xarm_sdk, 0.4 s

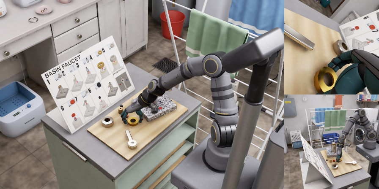R 485 69 24, 0 0 -100, 74 67 0, 55, tips 12 5 104, 20 73 105, 5 73 105. Base. Camera -319 912 1212, 50 -56 -66, -75 -66 0
arm.set_servo_cartesian([485.4, 69.1, 23.9, 179.9, 0.0, 132.3])
arm.set_gripper_position(585)
arm.move_thumb(12.1, 5.1, 104.4)
arm.move_index(20.2, 73.0, 105.1)
arm.move_middle(5.3, 73.2, 105.1)
base.move(0.0, 0.0, 0.0)

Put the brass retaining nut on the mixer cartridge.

arm.set_servo_cartesian([484.9, 69.4, 22.7, 180.1, -0.1, 132.4])
arm.set_gripper_position(356)
arm.move_thumb(12.9, 11.0, 104.4)
arm.move_index(20.2, 67.0, 105.1)
arm.move_middle(5.3, 68.3, 105.1)
base.move(-0.1, -0.1, 0.0)
